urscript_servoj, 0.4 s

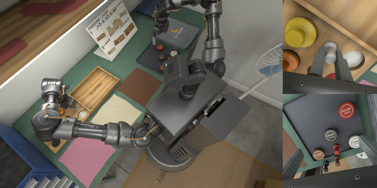R joints -48 143 62 106 -80 32 149, 509 -276 194, 0 0 -100, 10 -100 0, 110. L joints 120 46 -132 87 -72 21 -110, 558 469 52, 0 -1 -100, -84 -54 1, 20. Torso joints 590. Base. Camera -45 349 958, 36 -27 -89, -66 -75 -4
servoj([-0.8299, 2.5033, 1.0855, 1.8469, -1.3897, 0.5524, 2.5938]) # right
rq_move(0) # right
servoj([2.0990, 0.8093, -2.3013, 1.5222, -1.2568, 0.3607, -1.9282]) # left
rq_move(209) # left
set_torso([0.590])
set_base([0.000, 0.000, 0.0000])

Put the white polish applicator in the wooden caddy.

servoj([-0.8292, 2.5038, 1.0845, 1.8444, -1.3901, 0.5534, 2.5916]) # right
servoj([2.0999, 0.8110, -2.2999, 1.5296, -1.2564, 0.3568, -1.9236]) # left
rq_move(172) # left
set_base([0.000, 0.000, 0.0006])
